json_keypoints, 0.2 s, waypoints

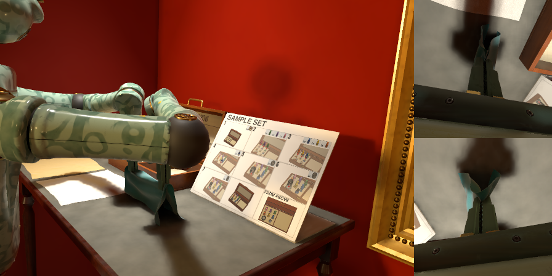R 489 -118 902, 5 0 -100, -99 -9 -5, 2. L 479 65 905, 5 0 -100, 99 9 5, 2. Base. Camera 86 -869 1200, 57 80 -19, 82 -57 5
{"right": {"points": [483.4, -118.4, 1021.9, 500.2, -116.9, 902.6, 478.4, -118.9, 901.5]}, "left": {"points": [473.5, 65.5, 1024.5, 490.4, 66.0, 905.2, 468.3, 64.0, 904.1]}, "base": [0.0, 0.0, 0.000]}

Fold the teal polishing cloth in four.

{"right": {"points": [463.9, -120.4, 1011.3, 481.7, -118.8, 892.2, 461.8, -120.7, 890.9]}, "left": {"points": [452.9, 63.4, 1013.8, 471.3, 64.0, 894.8, 450.3, 62.1, 893.4]}, "base": [0.0, -0.1, 0.000]}
